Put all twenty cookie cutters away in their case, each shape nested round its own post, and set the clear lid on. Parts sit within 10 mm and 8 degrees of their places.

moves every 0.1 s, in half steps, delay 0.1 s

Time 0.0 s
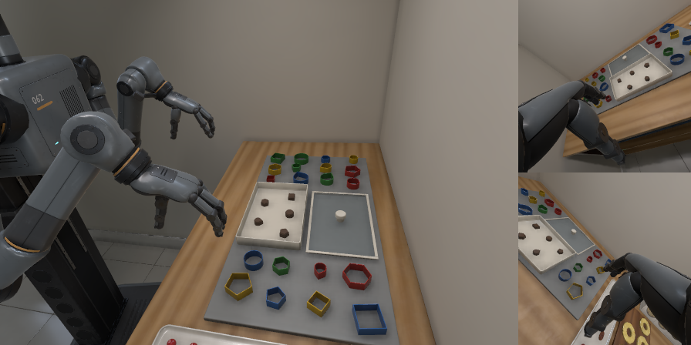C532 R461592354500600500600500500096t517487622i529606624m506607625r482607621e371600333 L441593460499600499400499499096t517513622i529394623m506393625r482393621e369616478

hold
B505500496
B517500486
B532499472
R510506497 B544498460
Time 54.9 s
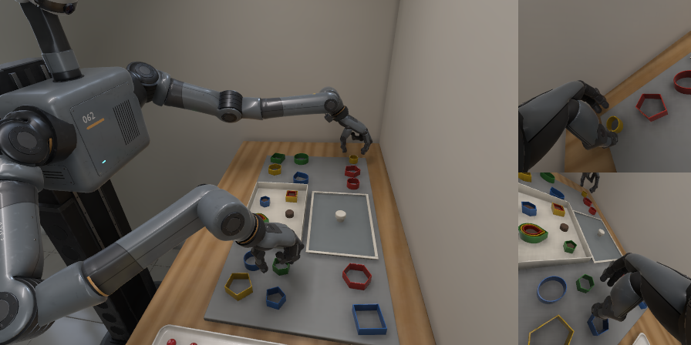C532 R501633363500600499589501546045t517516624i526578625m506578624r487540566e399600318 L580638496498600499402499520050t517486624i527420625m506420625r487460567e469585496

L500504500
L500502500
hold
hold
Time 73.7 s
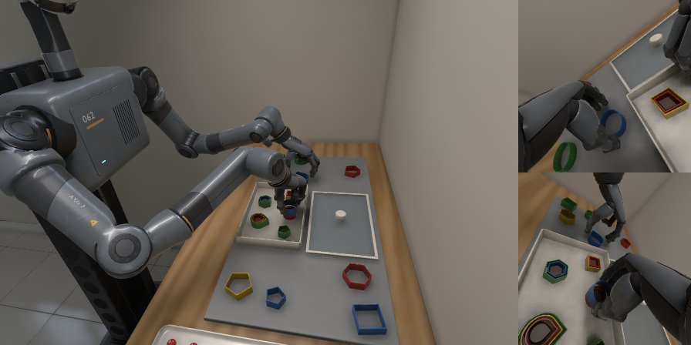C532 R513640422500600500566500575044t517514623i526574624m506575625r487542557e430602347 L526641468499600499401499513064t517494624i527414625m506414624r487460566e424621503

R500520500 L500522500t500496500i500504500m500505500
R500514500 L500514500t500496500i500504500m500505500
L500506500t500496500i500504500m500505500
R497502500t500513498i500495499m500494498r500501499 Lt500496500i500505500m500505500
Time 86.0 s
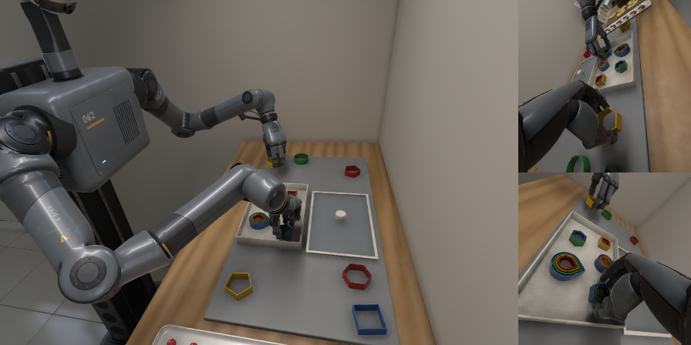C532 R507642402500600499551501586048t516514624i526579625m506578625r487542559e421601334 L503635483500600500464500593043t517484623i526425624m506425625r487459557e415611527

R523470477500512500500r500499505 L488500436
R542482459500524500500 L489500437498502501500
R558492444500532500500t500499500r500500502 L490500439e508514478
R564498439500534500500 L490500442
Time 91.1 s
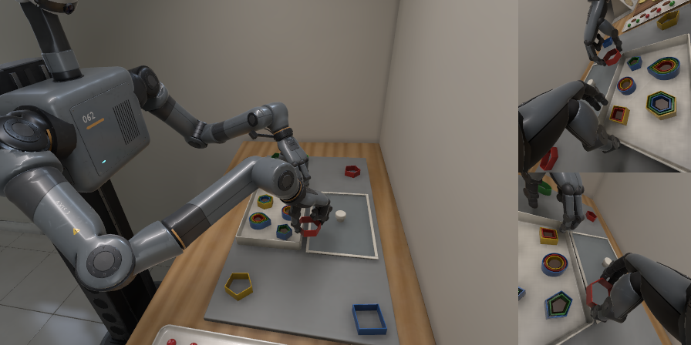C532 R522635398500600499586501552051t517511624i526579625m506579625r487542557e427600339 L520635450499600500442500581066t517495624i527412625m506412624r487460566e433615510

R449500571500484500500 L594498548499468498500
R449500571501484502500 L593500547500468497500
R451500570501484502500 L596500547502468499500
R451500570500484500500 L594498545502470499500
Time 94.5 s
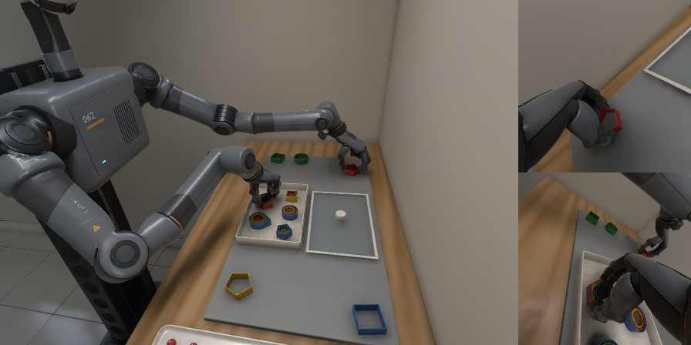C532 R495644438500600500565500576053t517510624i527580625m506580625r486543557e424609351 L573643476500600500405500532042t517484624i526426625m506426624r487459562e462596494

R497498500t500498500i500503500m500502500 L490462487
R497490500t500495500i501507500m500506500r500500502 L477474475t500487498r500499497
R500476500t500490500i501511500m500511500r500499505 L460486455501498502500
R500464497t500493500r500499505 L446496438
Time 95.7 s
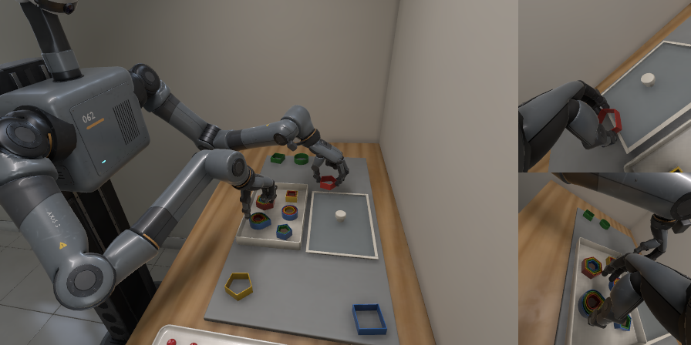C532 R490635415501600500565500576075t516500624i528593625m506592625r487540567e414606333 L544635443500600500404500527041t516484623i526426625m506426624r486458557e446613491

R482500407 L438502432498496501500
R482500410 L440500430
R481500408498498501500 L439500429500498500500
R481500408 L439500429500498500500t502488499r500499499e488508481
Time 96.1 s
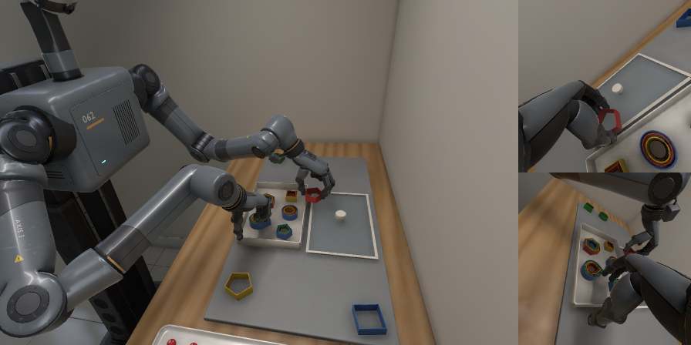C532 R485635394501600500565500576075t516500624i528593625m506592625r487540567e402602321 L530635427499600500403499524041t516484623i526426625m506426624r486458557e440618485

R482500407 L439502429501498502500e497502490
R484500408 L440500430500496500500e507498492
R484502416e454460465 L445502437e508496494
R486504424 L451504444498498501500e504498486
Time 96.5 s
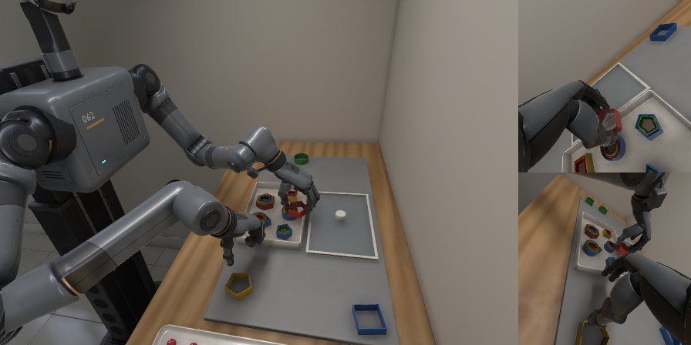C532 R481635374500600499564500577075t516500624i528593625m506592625r487540567e389595312 L516635412500600500402500522041t517484624i526426625m506426624r486457556e439619482

R489508445 L464506457e507496489
R493512465 L478508472e513492500
R498512481 L490510487e509494505
R499510493 L495508497e501498502
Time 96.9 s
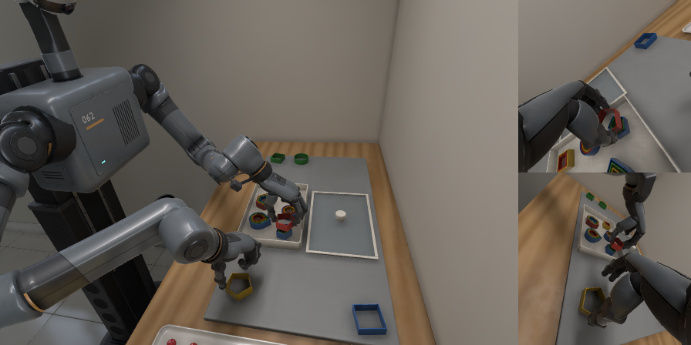C532 R478637361500600499564500576075t516500624i528593625m506592625r487540567e382589307 L508636402500600500402500521041t517484624i526426625m506426624r486457556e441618481

R499508498 L497506500
hold
hold
hold
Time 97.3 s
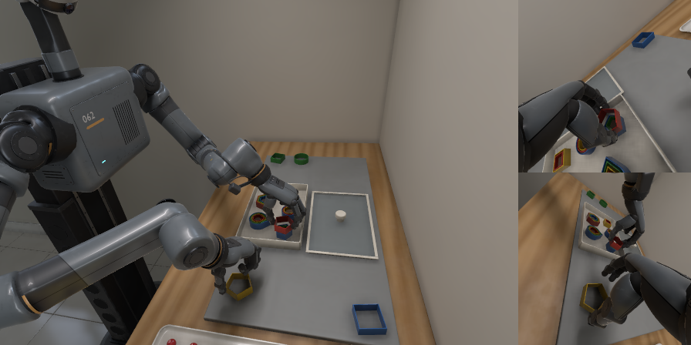C532 R478638360500600499564501576075t516500624i528593625m506592625r487540567e382589308 L507638402499600500402499521041t517484624i526426625m506426624r486457556e441618481

R500506500t500505500i500497500m500495500 L500502497
R500512500500502500500 L499506498501500502500
R500520500t500505500i500497500m500495500 L499512498
R500524500t500505500i500497500m500495500 L500520500
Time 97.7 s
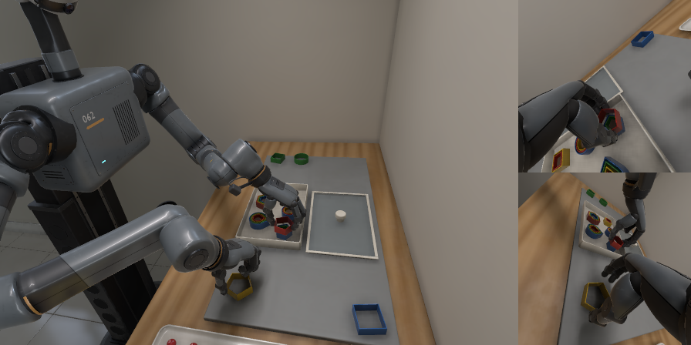C532 R478640360500600499565501576068t517504624i528590625m506588625r487540567e382590308 L507638401498600500402498521041t517484624i526426625m506426624r486457556e441618481

R501522502t500505500i500497500m500495500 L500524500
R501520502t500505500i500496500m500495500 L500520500
R500514500t500504500i500496500m500495500 L500512500
R500506500t500504500i500496500m500495500 L500508503
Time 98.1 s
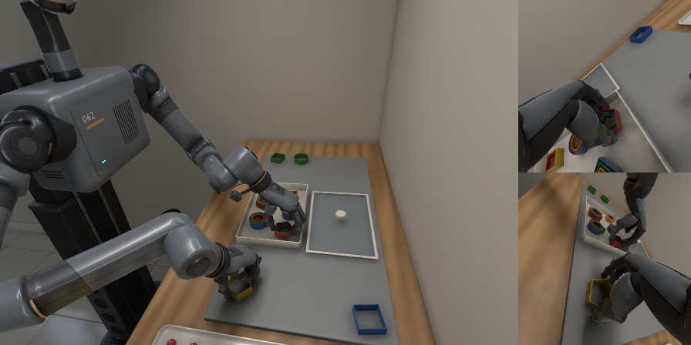C532 R478645360500600499565501576057t517510624i527586625m506582625r487540567e381592309 L507643401499600500402499521041t517484624i526426625m506426624r486457556e439619481

Rt500504500i500496500m500498500
Rt500499500i500496500m500500499
Ri500496500
Rt500503500i500500499m500498500
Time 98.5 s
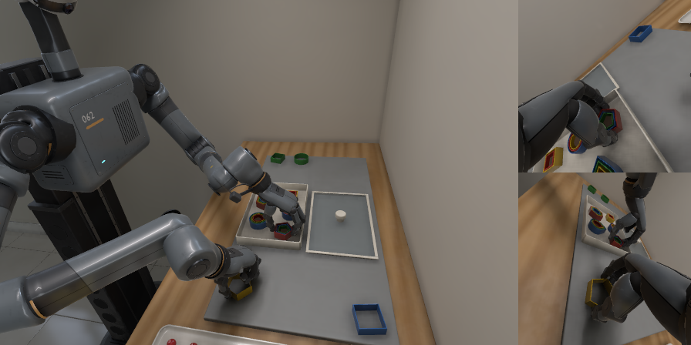C532 R478645360500600499565501576054t517510624i527582625m506580624r487540567e381592309 L507643401499600500402499521041t517485624i526426625m506427624r486457556e439619482

Rt501509500i500499500m500495500r500500498 Lt501490499i500504499m500503499
R500492500t501514499i500497500m500494499r500500497 L503504500t500497500i500501500m500501500
R500480500i500496500m500494499 L503506500t500501500i500499500m500499500
R501466502t500512499i500494500m500492499r500500497 L503508500t500501500i500499500m500498500
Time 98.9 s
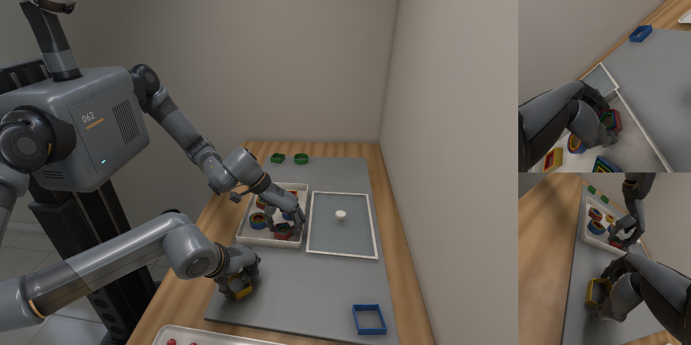C532 R478644360500600499565501576051t517513624i527582625m506580625r487540564e381592309 L507644401499600500402499521043t517486624i526426625m506427624r486457556e439619482

R503460500r500500497 Lt500501500i500498500m500497500
R505464503r500500497 L503502500t500501500i500497500m500495500
R509476511501498502500m500492498r500500497 L503494500t500502500i500496500m500493501
R515488522 L503478500t500503500m500492501
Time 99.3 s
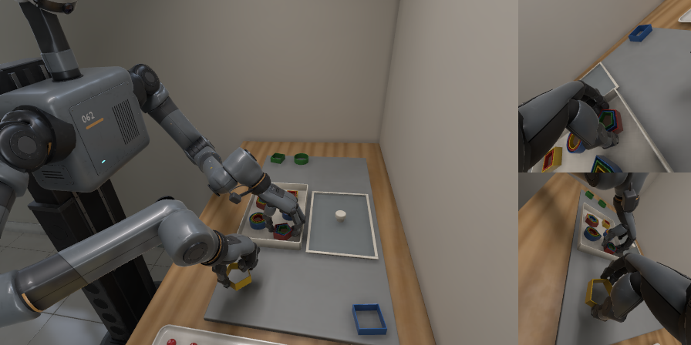C532 R478636361500600499565501576051t517513624i527581625m506579625r487540561e382589308 L506644401499600500402499521047t517488624i526423625m506427624r486457556e439619482

R521494529500496500500r500501497 L502462503t500501500m500492501
R523498533 L501460517t500499500i500498500r500501502
R522500534500498500500 L500466536500502500500t500498500m500499500r500502505
R520498532500496500500r500501499 L499480567500504500500t500498500m500501500r500503506e491502553
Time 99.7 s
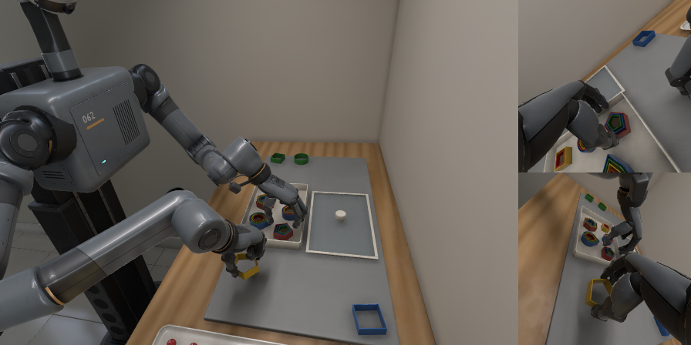C532 R483635367500600499563501578051t516513624i527581625m506579625r487541558e388591309 L507637404499600500402499521053t517489624i527420625m506418625r486457557e440618482

R520498532 L498492591500506500500r500502507
R523500535500498500500 L499498602500508500500t500499500r500501505
R522500534500496500500 L498500604500508500500r500500504
R520500532 L499500602500508500500
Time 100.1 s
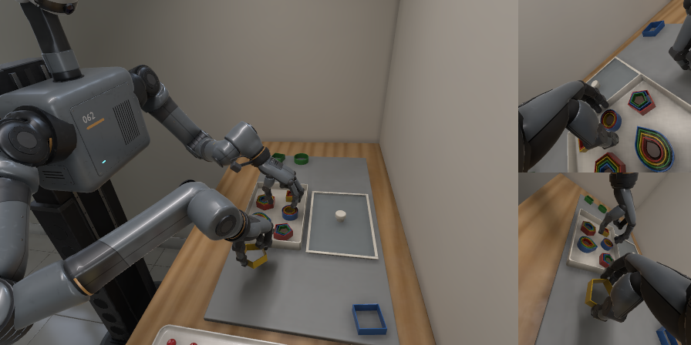C532 R488635374499600499561501579051t516513624i527581625m506579625r487542557e396594313 L507635424499600500403499526051t517488624i527420625m506419625r487460565e435619496

R522498531500498497500 L499500602501508502500
R522498531500498497500 L500500600501508502500
R520500532500496500500 L498500601500508500500
R520500532 L499500602500508500500
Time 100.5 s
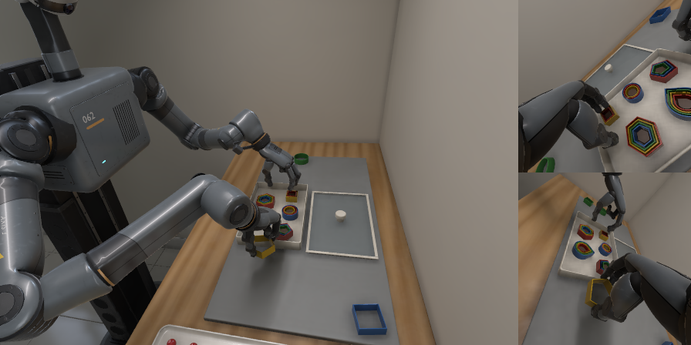C532 R493635381500600499559501580051t516513624i527581625m506579625r487542557e403596316 L507635446499600500405499532051t517488624i527420625m506419625r487460567e426617512

R522498534500496500500 L499500602500506500500
R522500534 L499500602501506502500
R522500531502498499500 L498500601501508502500
R522500531502496499500 L499500602500508500500
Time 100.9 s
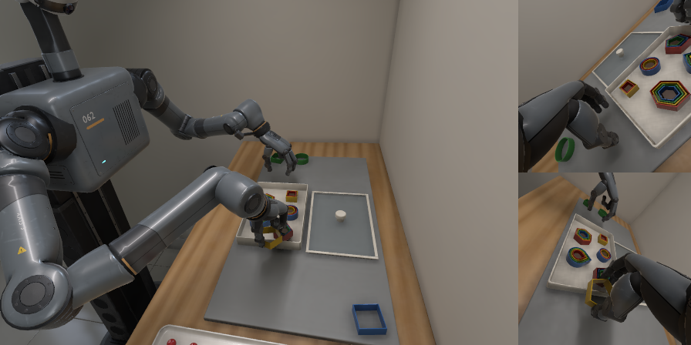C532 R498635389500600499557501582051t516513624i527581625m506579625r487542557e410597321 L507635469499600500407499537051t517488624i527420625m506420625r487460567e415612526

R522498531 L499500602500508500500
R522498534499498498500 L499500602500508500500
R522500534499496498500 L499500602500506500500
R521502529 L499504595500506500500
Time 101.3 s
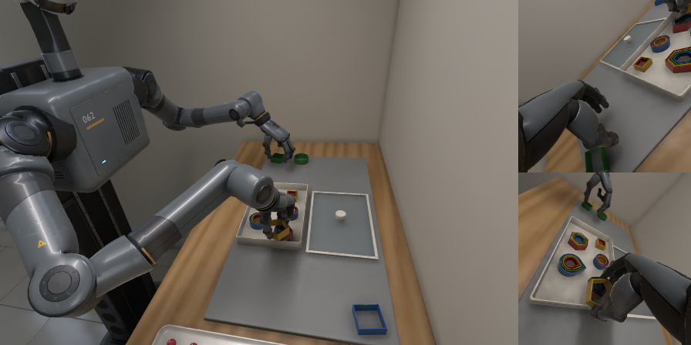C532 R503635396500600499555501583051t516513624i527581625m506579625r487542557e417597326 L507635492499600499410500543051t517488624i527420625m506420625r487460567e406605535

R517504525500498500500 L499504582500506500500
R512506519 L500508561503504500500
R507506512 L500510538503502500500
R504508505 L500510520
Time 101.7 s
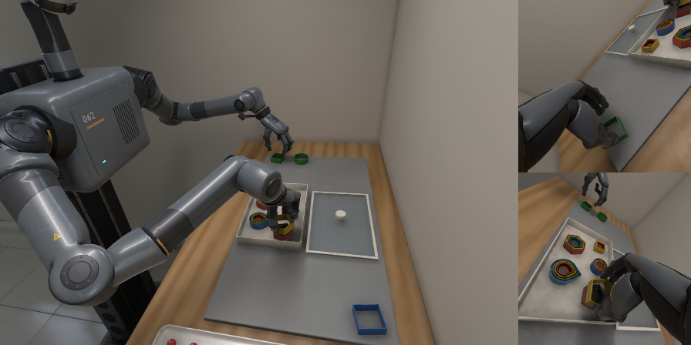C532 R506636401500600499554501584051t516513624i527581625m506579625r487542557e422597330 L507636508499600500412500547051t517488624i527420625m506420625r487460567e401601539

R501508502 L501510507
L500508503500500500500
R500502500 L500504500
L498502501
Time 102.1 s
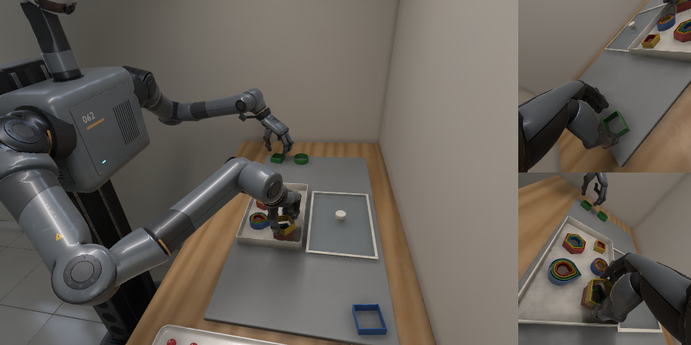C532 R507637401500600499554501584051t516513624i527581625m506579625r487542557e422598331 L508638510499600500412500547051t517488624i527420625m506420625r487460567e401601539

R500500500500498500500
hold
hold
R498502501 L500506500i500499500m500499500
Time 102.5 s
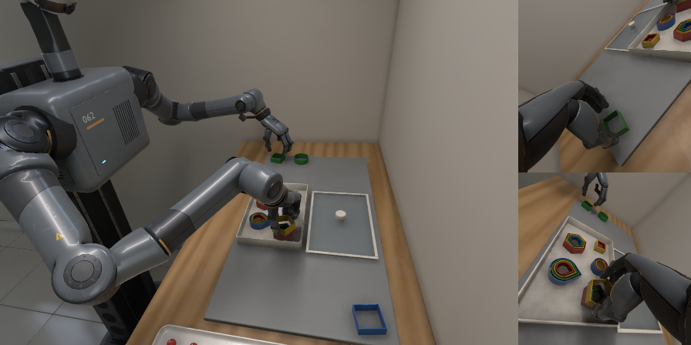C532 R507638401500600499553501585051t516513624i527581625m506579625r487542557e422598331 L507638510499600500412500547051t517488624i527420625m506420625r487460567e400601539

R498506501 L500512500
R497514500501498502500 L500518500498502501500i500499500
R497520500 L500522500
R500522500 L500524500
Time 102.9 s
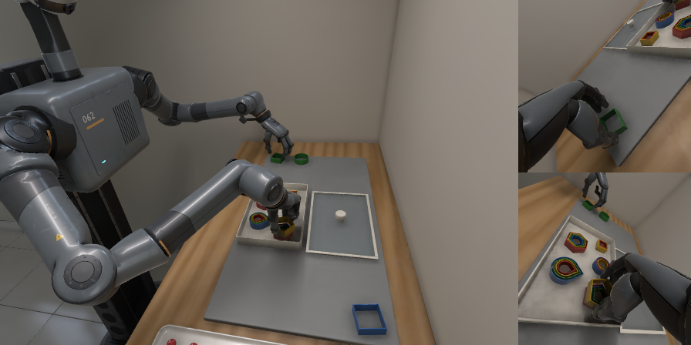C532 R506640402500600499553501585051t516513624i527581625m506579625r487542557e422598331 L507641510499600499412499548052t517488624i527419625m506419625r487460567e400601538

R500520500 L500520500
R500512500 L500514500
R500506500
L499502498
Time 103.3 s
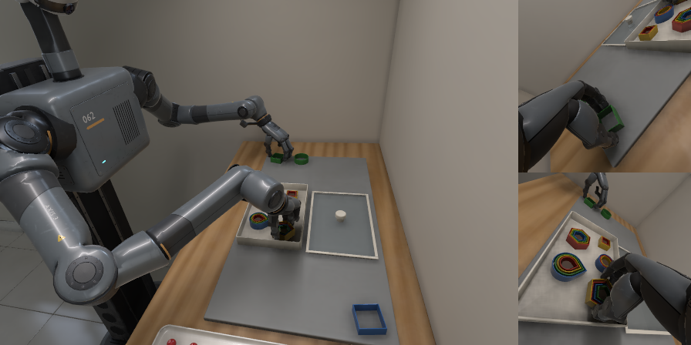C532 R506643402500600499552501585051t516513624i527581625m506579625r487542557e421599332 L507645510499600499412499548052t517488624i527419625m506419625r487460567e400602537

hold
L500500500
hold
Rt501509499i500496499m500494498r500501500 Lt500498500i500503500m500503500
R500504500t500503500i500499500m500498500r500501500 Lt500495500i500505500m500505500
R500506500t500499500i500501500m500501500r500499500 Lm500505500
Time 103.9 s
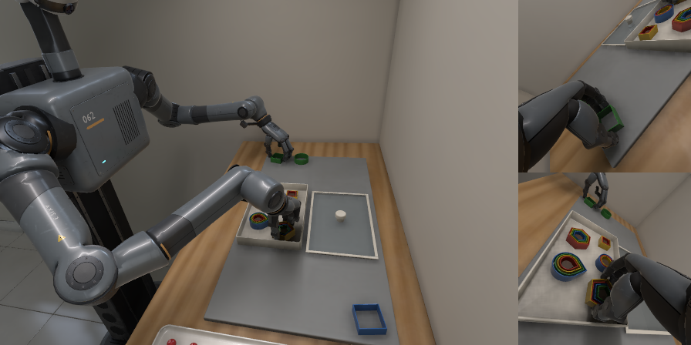C532 R506644402500600499552501585051t517512624i527581625m506579624r486543557e421600332 L508645510499600499412499548050t517487624i527420625m506420625r487460567e400602537

R500506500t500499500i500502500m500502500r500499500 Lt500496500i500505500m500505500
Rt500499500i500502500m500502500 Lt500496500i500505500m500505500
R500498500t500498500i500503500m500502500 Lt500500499m500501500
R500488500t500497500i500503500m500503500 L500498500t500496499i500501500m500501499
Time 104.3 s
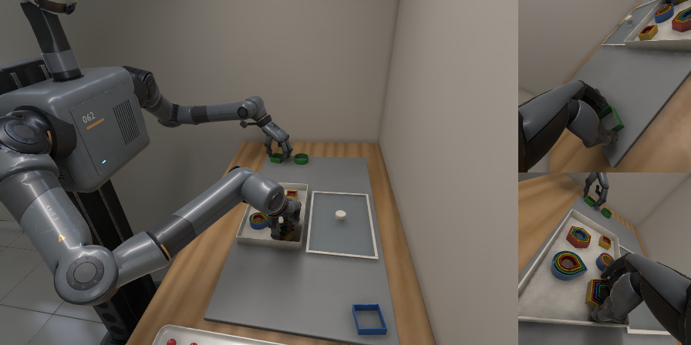C532 R507645402500600499553501585055t516510624i527583625m506581625r487542557e421600332 L508645510499600499412499548042t517484624i526425625m506425625r487460567e400602537

R499470498i500502500m500504500r500500502 L500490500t500490499i500502500m500503499r500500497
R499456498500502500500t500499500r500499505 L500480500t501486498i500504499m500505498
R504454492500504500500m500501500r500499505 L497466500t501488498r500500497
R511462481500508500500r500499506 L499458498t501488498i499507499m500507499r500500497
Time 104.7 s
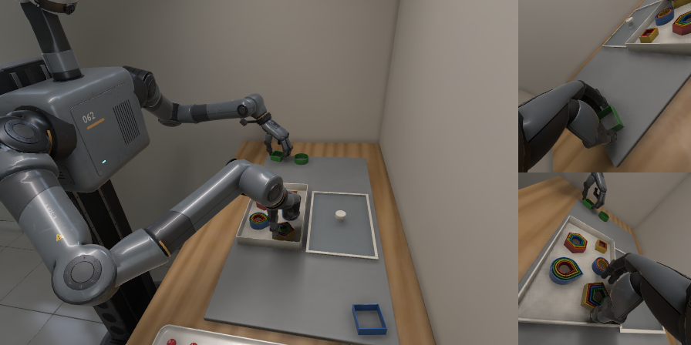C532 R507637401500600500553501585061t516508624i527585625m506585625r487541560e422598331 L507642510499600499412499548040t517482624i526425625m506425624r487460564e400602538

R521478468500514500500r500499505 L501464489501504502500r500500497
R528490455500518500500 L504474476501512502500r500500497
R532498450500522500500r500500502 L506486459500522500500
R530500448500524500500 L508494443499532498500m500507498r500499497
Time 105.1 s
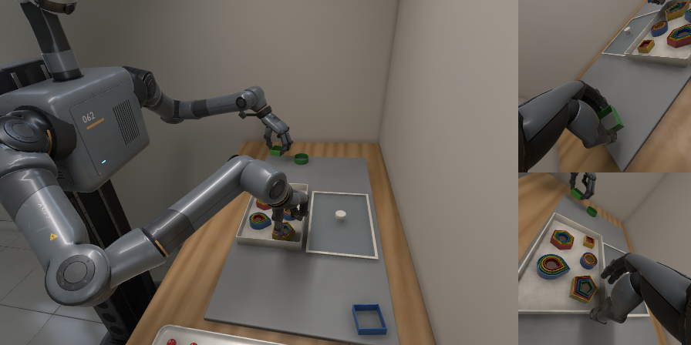C532 R511633393500600500563501578061t516508624i527585625m506585625r487540566e422596329 L508635507498600500415499553040t517482623i526425625m506425625r487460560e403600540

R530500448499522498500 L509498437500536500500
R530500448499522498500 L509498437500534500500
R532498450500522500500 L509500437500534500500r500499498
R532498450500520500500 L507500438500534500500
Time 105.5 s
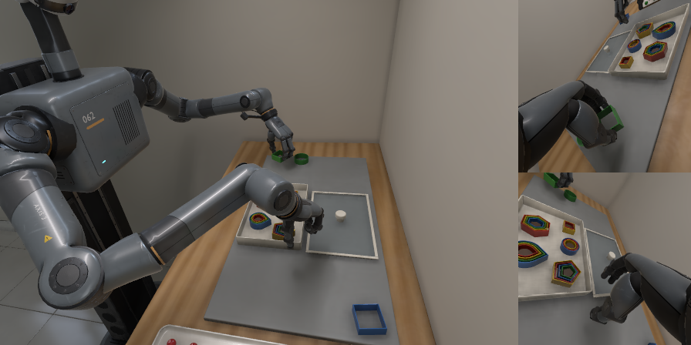C532 R518633382500600499575501566061t516508624i527585625m506585625r487540566e421595328 L510635493499600500432499573040t517482623i526426625m506426625r487459558e411599539

R532498450499522498500 L509500437499534498500
R530500451499522498500 L509500437497534500500
R532498450500522500500 L508498435498536501500
R532498450500522500500 L508498435500536500500
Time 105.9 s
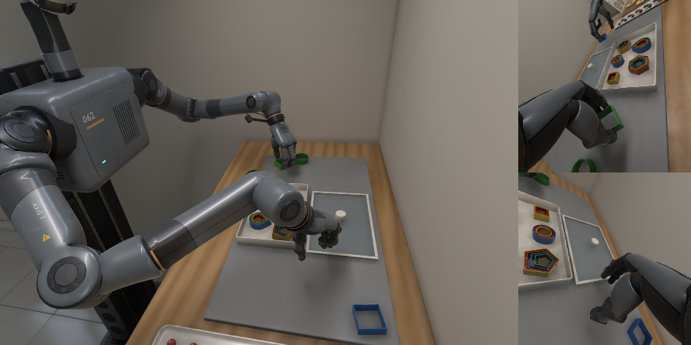C532 R525633371500600499585501553061t516508624i527585625m506585625r487540566e422594327 L511635479499600500454500589040t517482623i526426625m506426625r487458556e421599537

R532500450499522498500 L508500435500534500500
R532498450499522498500 L509500437500534500500
R530498451502522499500 L509498437499534498500
R530498451502522499500 L508498435499534498500
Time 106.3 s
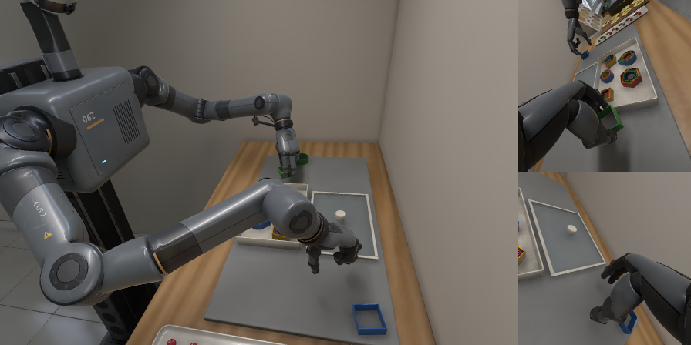C532 R532633359500600499593501537061t516508624i527585625m506585625r487540566e423593328 L513635464499600500479499598040t517482623i526426625m506426625r487458556e433599531

R530498451499522498500 L509500437500534500500
R532498450499522498500 L509500437498534501500
R530500448500522500500 L508500443500532500500
R529500449500522500500 L506502449500528500500
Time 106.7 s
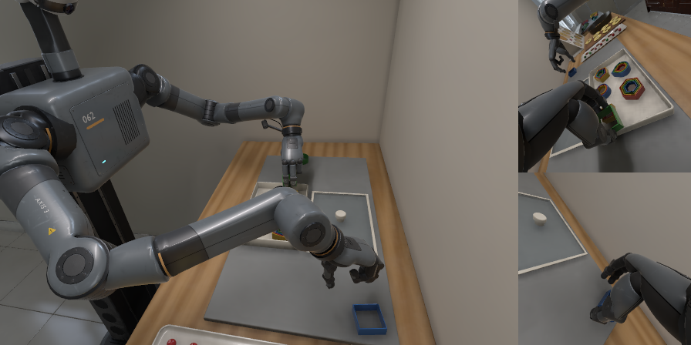C532 R538633348500600500598500521061t516508624i527585625m506585625r487540566e426591329 L515635450499600500506500600040t517482623i526426625m506426625r487458556e445599522

R527498453499520498500 L504504463500520500500
R525498460499518498500 L503508475500514500500
R519498472499512498500 L500508487
R512498480499508498500 L499508496499502498500
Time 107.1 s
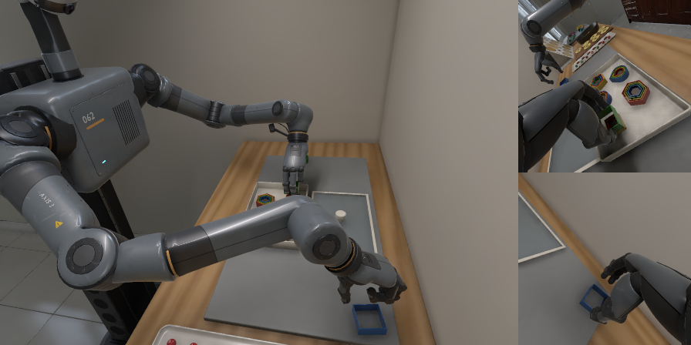C532 R544633338500600500600500507061t516508624i527585625m506585625r487540566e430588331 L516636443499600500520500598040t517482623i526426625m506426625r487458556e451598515

R505498491
R502500496500502500500 L500502500
hold
L500500500
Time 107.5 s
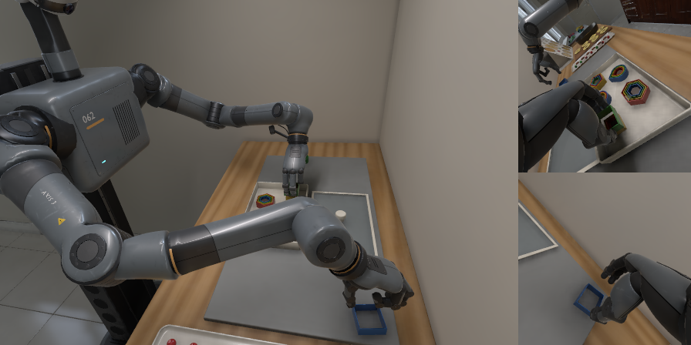C532 R545633336500600500600500504061t516508624i527585625m506585625r487540566e431587332 L516637443499600500520500598040t517482623i526426625m506426625r487458556e451598514

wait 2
L500502500500502503500
L500506500498502507500
R499500498 L502514499
L502520499
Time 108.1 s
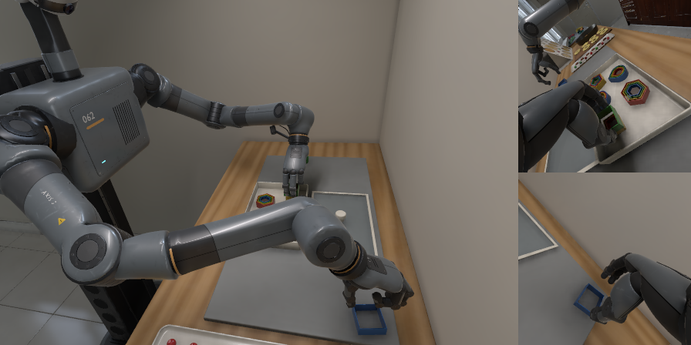C532 R545633336500600499600500504061t516508624i527585625m506585625r487540566e431587332 L515638442497600499521501598040t517482623i526426625m506426625r487458556e452598513

L500522500
L498520501
L498514501
R501500502
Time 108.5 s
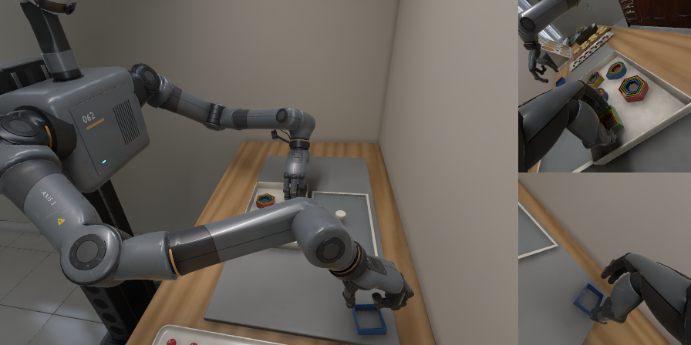C532 R545633336500600499600500504061t516508624i527585625m506585625r487540566e431587332 L516642442496600499521502598040t517482623i526426625m506426625r487458556e452600512

L500502500
hold
hold
hold
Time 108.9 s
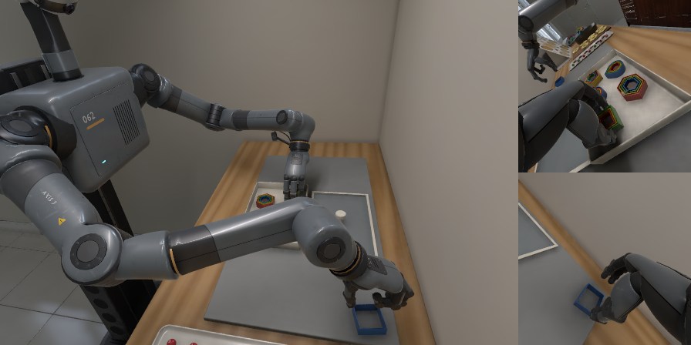C532 R545633336500600499600500504061t516508624i527585625m506585625r487540566e431587332 L516643443496600499521502598040t517482623i526426625m506426625r487458556e451600512

L500502500t501494499i500503499m500503499
L500504500t499500500i500501500m500501500
L499504498t500501500i500499500m500499500
L499504498t500501500i500498500m500498500
L500498500t500501500i500497500m500497500
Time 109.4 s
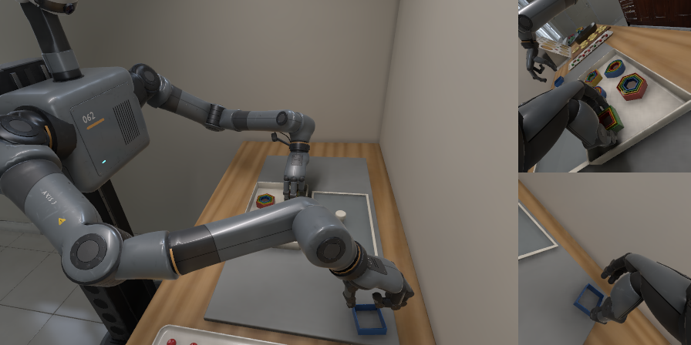C532 R545633336500600499600500504061t516508624i527585625m506585625r487540566e431587332 L516644442496600499521502598043t517484624i526425625m506425625r487458556e451600512

L498490501t500502500i500497500m500497500
L500474500t500505500i501494500m500494500r500501504
L500462503t500504500r500501505
L504460518t500502500i500497500r500500506
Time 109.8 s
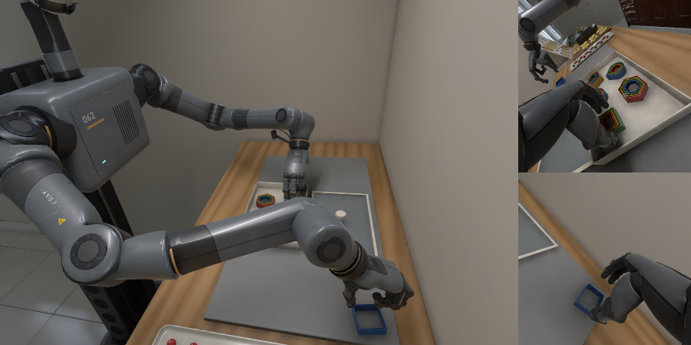C532 R545633336500600499600500504061t516508624i527585625m506585625r487540566e431587332 L516641442497600499521502598051t517488624i527420625m506420625r487459559e451600513

L507468535500498500500r500501506
L514482566500496500500r500501505
L519494592502494499500
L524498601502494499500
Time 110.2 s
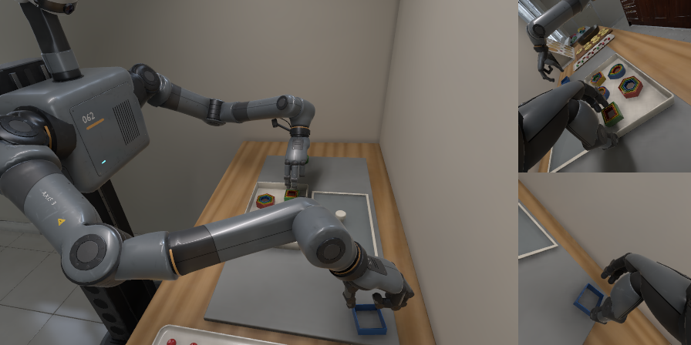C532 R545633336500600500600500504061t516508624i527585625m506585625r487540566e431587332 L518635453497600499519501598054t517489624i527418625m506418625r487460566e451597517

L522500602500494500500
L522500602500494500500
L522500599502494499500
L522500599502494499500
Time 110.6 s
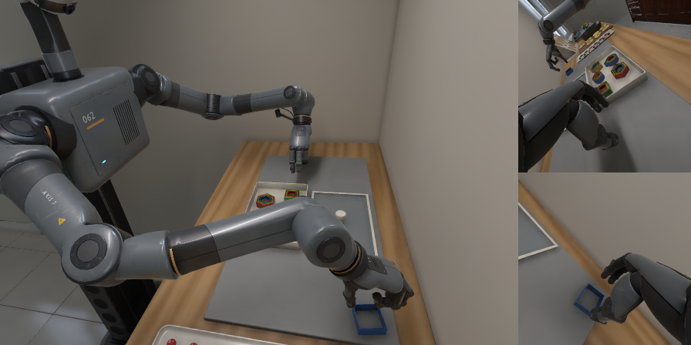C532 R545633336500600500600500504061t516508624i527585625m506585625r487540566e431587332 L524635476498600499514501599054t517489624i527418625m506418625r487460566e448593524

R499500498 L523500597502496499500
L521500591502496499500
L518502580502494499500
L513508561
